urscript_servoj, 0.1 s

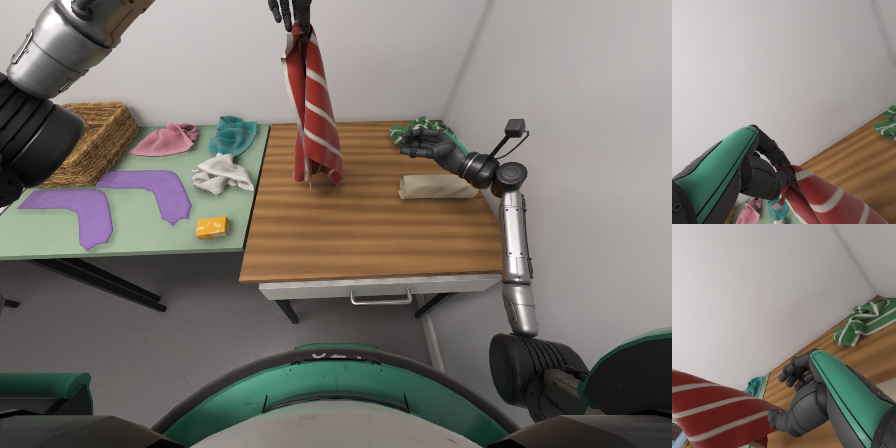R joints 14 13 9 96 78 -56 27, 566 -170 1015, 18 98 -12, 98 -19 -5, 41, tips 15 19 125, 21 74 125, 4 74 125, -12 74 122, -27 78 110. L joints 91 26 -63 98 36 -91 60, 596 53 1226, 36 2 -93, -93 -6 -36, 0, tips 15 -43 122, 16 -58 125, 5 -55 125, -12 -50 121, -28 -52 109. Torso joints 303. Base. Head 0 52. Camera 104 0 1348, 57 0 -82, 0 -100 0
servoj([0.2520, 0.2306, 0.1579, 1.6818, 1.3672, -0.9687, 0.4680]) # right
rq_move(147) # right
set_thumb([0.015, 0.019, 0.125]) # right
set_index([0.021, 0.074, 0.125]) # right
set_middle([0.004, 0.074, 0.125]) # right
set_ring([-0.012, 0.074, 0.122]) # right
set_little([-0.027, 0.078, 0.110]) # right
servoj([1.5920, 0.4588, -1.0970, 1.7019, 0.6342, -1.5950, 1.0506]) # left
rq_move(255) # left
set_thumb([0.015, -0.043, 0.122]) # left
set_index([0.016, -0.058, 0.125]) # left
set_middle([0.005, -0.055, 0.125]) # left
set_ring([-0.012, -0.050, 0.121]) # left
set_little([-0.028, -0.052, 0.109]) # left
set_torso([0.303])
set_base([0.000, 0.000, 0.0000])
set_head([-0.0006, 0.8995])

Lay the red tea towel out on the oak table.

servoj([0.2237, 0.2078, 0.1709, 1.6731, 1.4606, -0.9692, 0.4784]) # right
rq_move(172) # right
set_thumb([0.015, 0.024, 0.124]) # right
set_index([0.021, 0.071, 0.125]) # right
set_middle([0.004, 0.072, 0.124]) # right
set_ring([-0.013, 0.073, 0.122]) # right
set_little([-0.027, 0.076, 0.109]) # right
servoj([1.6137, 0.4206, -1.1178, 1.6787, 0.5942, -1.6385, 1.0905]) # left
set_thumb([0.020, -0.071, 0.107]) # left
set_index([0.020, -0.036, 0.116]) # left
set_middle([0.005, -0.046, 0.121]) # left
